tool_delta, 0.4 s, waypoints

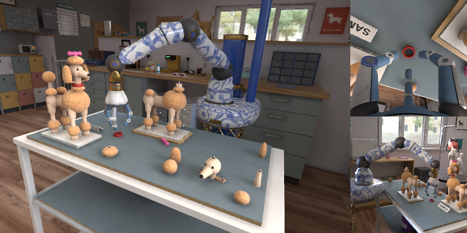R -232 318 835, 0 100 -1, 89 0 -46, 50, tips 0 -33 147, 29 16 147, -29 17 146. Base. Camera 385, 2 31 95, 100 -5 0

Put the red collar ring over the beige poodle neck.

R500500528500500500499t500501500i499500500m500500500 B500500500
